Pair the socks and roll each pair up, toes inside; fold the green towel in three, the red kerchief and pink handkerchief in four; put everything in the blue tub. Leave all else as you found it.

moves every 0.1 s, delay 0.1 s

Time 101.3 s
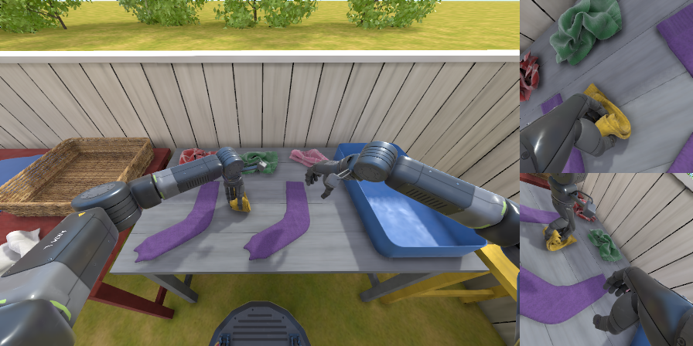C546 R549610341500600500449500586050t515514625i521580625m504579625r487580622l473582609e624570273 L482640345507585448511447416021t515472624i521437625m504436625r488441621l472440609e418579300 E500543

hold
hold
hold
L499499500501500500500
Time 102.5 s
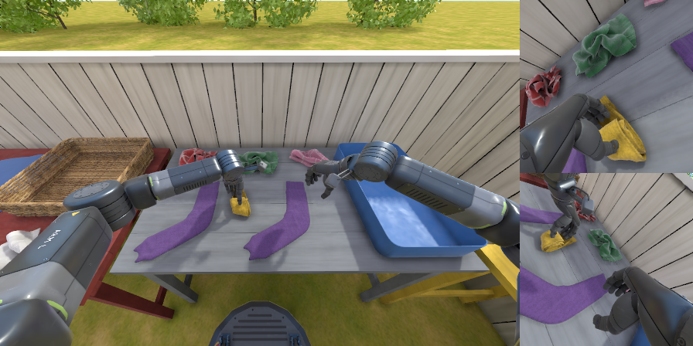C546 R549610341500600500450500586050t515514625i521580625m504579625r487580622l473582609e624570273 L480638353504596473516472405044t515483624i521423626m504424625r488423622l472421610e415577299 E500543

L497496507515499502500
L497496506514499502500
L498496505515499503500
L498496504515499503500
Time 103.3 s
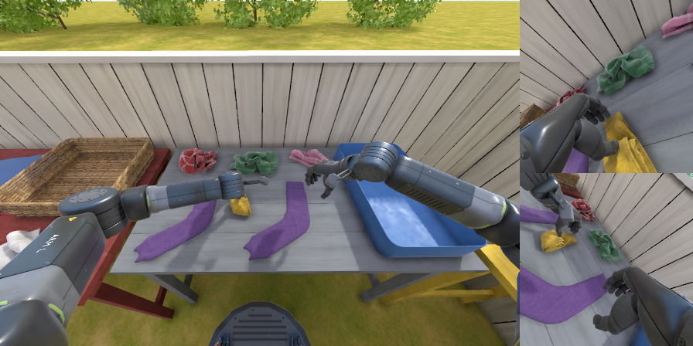C546 R549610341500600500449500586050t515514625i521580625m504579625r487580622l473582609e624570273 L479636360497599515519516403045t515483624i521423626m504424625r488423622l472421610e412580297 E500543

L498499505
L498500506503499500500
L498500507
L498501506
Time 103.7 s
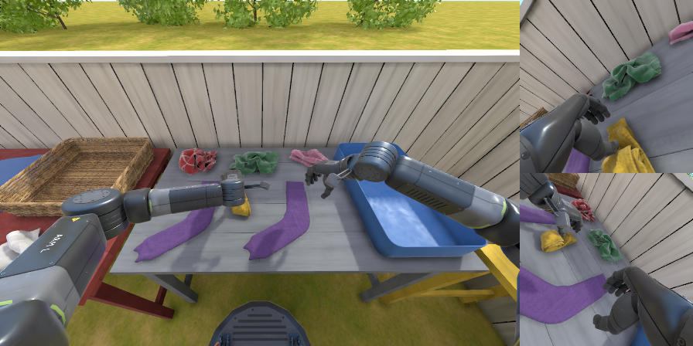C546 R549610341500600500449500586050t515514625i521580625m504579625r487580622l473582609e624570273 L478636363495597525520526406045t515483624i521423626m504424625r488423622l472421610e413581296 E500543

L498500504
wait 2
L499499499
Lt500502500i500498500m500498500r500498500l500498500
L500496498499500500500t500507500i500493500m500492500r500493500l501495500
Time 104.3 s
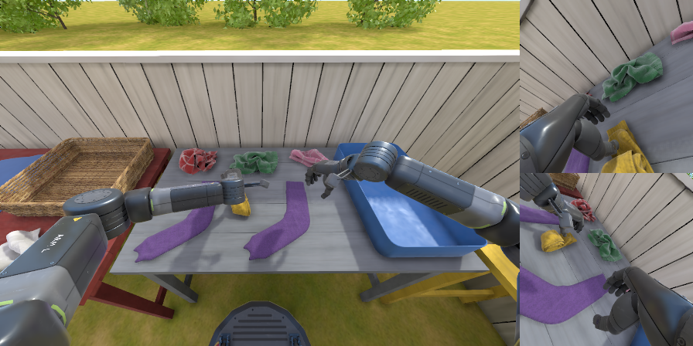C546 R549610341500600500449500586050t515514625i521580625m504579625r487580622l473582609e624570273 L477636364495597525520526406045t515483624i521423626m504424625r488423622l472421610e413581297 E500543

L500493496498501500500t500513500i500487500m500487500r500487500l501491500
L501489494496503499500t500516500i500484500m500484500r500484500l501488498
L502488492495504499500t500518500i500483500m500483500r500485499l500487496
L503489490495504499500t500516499i500485499m500484500r500485500l500489495
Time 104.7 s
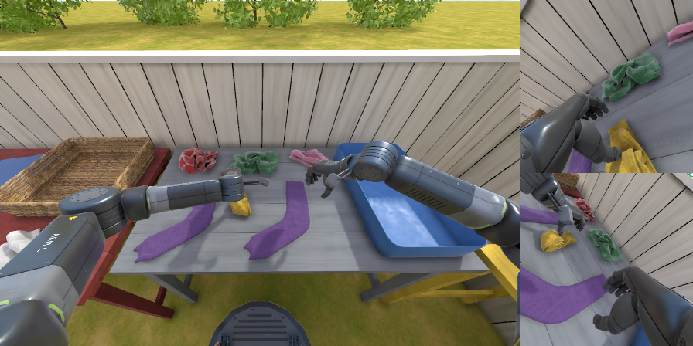C546 R549610341500600500449500586050t515514625i521580625m504579625r487580622l473582609e624570273 L478633363496598521518522404074t515497625i521408626m504409626r488408622l473409609e412580297 E500543

L503493487495504499500
L503496486495504499500r500494500l499493497
L503498485495503500500l499494497e497495500
L503499484496503500500l499494497e498496500
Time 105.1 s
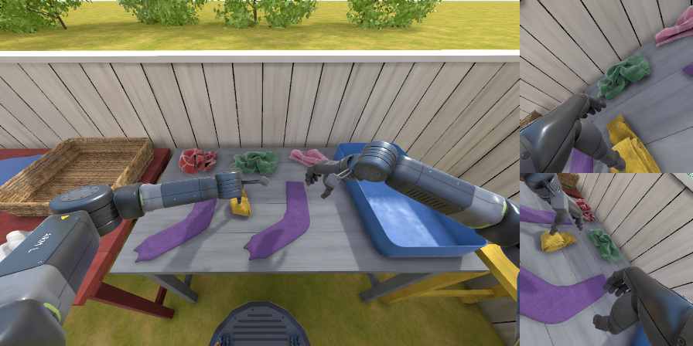C546 R549610341500600500449500586050t515514625i521580625m504579625r487580622l473582609e624570273 L480631358498599515513515402096t515510624i521396625m504396626r487396622l473403606e410578296 E500543

L503499484496503500500e497498499
L502499484496502499500e497500499
L502499484496502499500e497499499
L502499484496503500500
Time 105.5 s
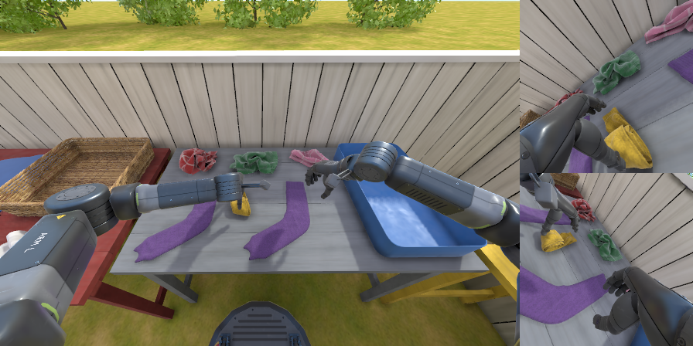C546 R549610341500600500449500586050t515514625i521580625m504579625r487580622l473582609e624570273 L481631351499600509509509401096t515511624i521396625m504395626r487395622l472397603e409577296 E500543

L502500485496504500500
L502504486496503500500
L502509488497503500500
L501512491497503500500
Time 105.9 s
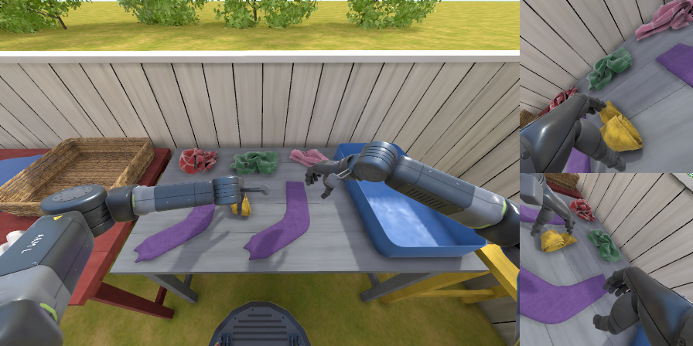C546 R549610341500600500449500586050t515514625i521580625m504579625r487580622l473582609e624570273 L482633345499600503504503400096t515511624i521396625m504395626r487395622l472397603e407577296 E500543

L500513493497503499500
L500514495
L499514496
L500511497
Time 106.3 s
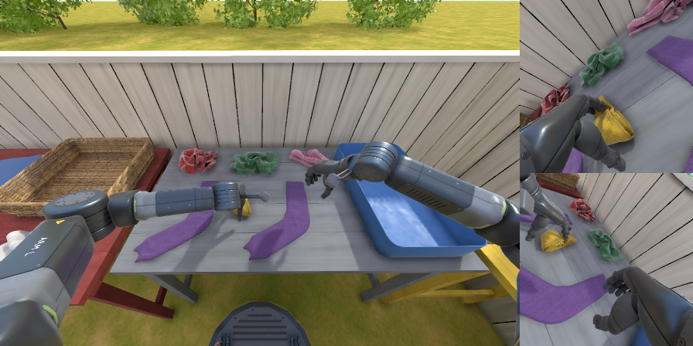C546 R549610341500600500450500586050t515514625i521580625m504579625r487580622l473582609e624570273 L483639342500600500501500400096t515511624i521396625m504395626r487395622l472397603e407579294 E500543

L500508498500500500500
L500504499
hold
hold
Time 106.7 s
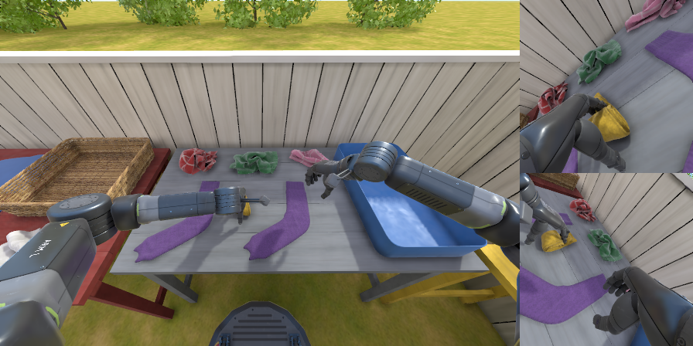C546 R549610341500600500449500586050t515514625i521580625m504579625r487580622l473582609e624570273 L483642342500600500501500400096t515511624i521396625m504395626r487395622l472397603e408582294 E500543

hold
L499499497
L499499495500501500500
L499499492
L499499490500502500500e496497499
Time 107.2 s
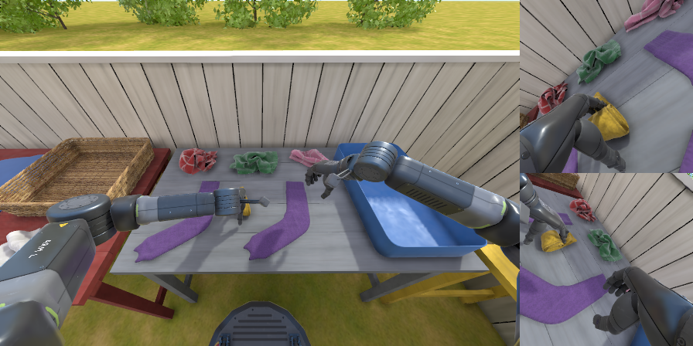C546 R549610341500600500449500586050t515514625i521580625m504579625r487580622l473582609e624570273 L483642341500600500500500400096t515511624i521396625m504395626r487395622l472397603e407582293 E500543

L498499489500502500500
L498498489500502500500
L498499488
L499499488500502500500
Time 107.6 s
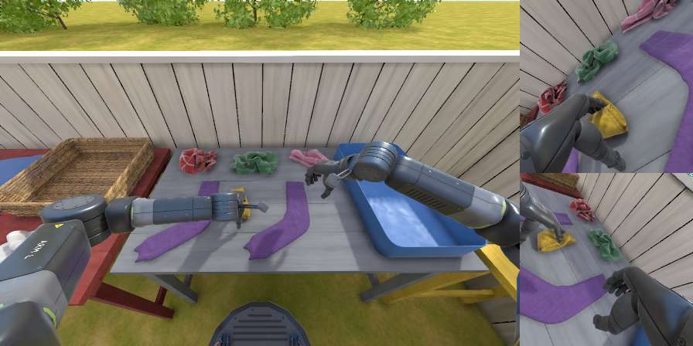C546 R549610341500600500449500586050t515514625i521580625m504579625r487580622l473582609e624570273 L483642336500600500498500400096t515511624i521396625m504395626r487395622l472397603e406581292 E500543

L499499489500502500500
L499499489500502500500
L499499489500502500500
L499499489500502500500
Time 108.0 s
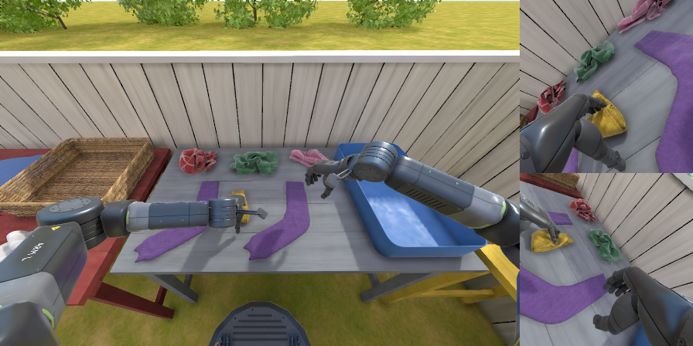C546 R549610341500600500450500586050t515514625i521580625m504579625r487580622l473582609e624570273 L482642332500600500495500400096t515511624i521396625m504395626r487395622l472397603e404582291 E500543

L499499489
L499499489500502500500
L499499491
L499499493
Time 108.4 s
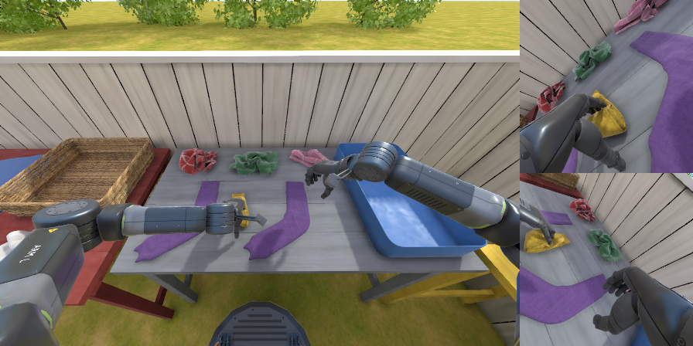C546 R549610341500600500449500586050t515514625i521580625m504579625r487580622l473582609e624570273 L482642328500600500492500400096t515511624i521396625m504395626r487395622l472397603e403582290 E500543

hold
L499500498
hold
hold
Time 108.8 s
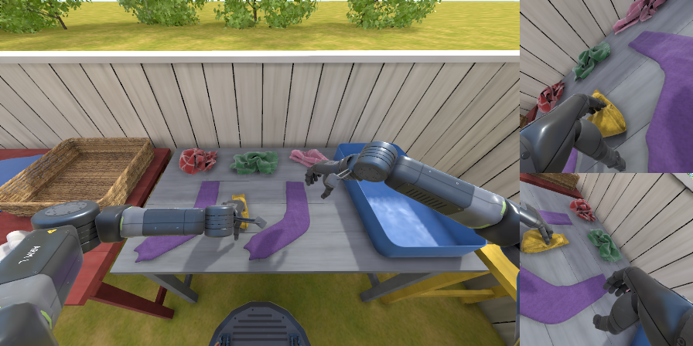C546 R549610341500600500449500586050t515514625i521580625m504579625r487580622l473582609e624570273 L482642327500600500492500400096t515511624i521396625m504395626r487395622l472397603e402583289 E500543

R492500502501498501500t500503500i500497500m500497500r500497500l500498500
R484501505502495501500t500505500i500495500m500495500r500495500l500496500
R474502508502492502500t500505500i500495500m500495500r500495500
R467503511503490503500t500505500i500495500m500495500r500495500l500496500
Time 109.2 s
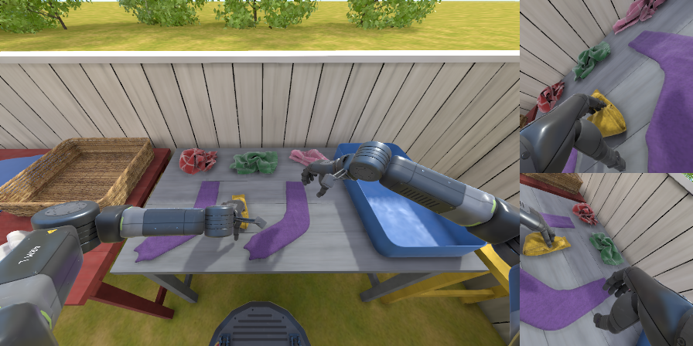C546 R546611342499600501447498585046t515516625i521577625m504577625r487578622l473580609e623571275 L482642327500600500492500400096t515511624i521396625m504395626r487395622l472397603e402583290 E500543

R464505512504489504500t500504500i500495500m500495500r500495500l500496500
R465507511504489504500t500504500i500495500m500495500r500495500l500496500
R465508509504489504500t500504500i500495500m500495500r500495500l500496500
R464508509504489504500t500504500i500495500m500495500r500495500l500496500e480509516
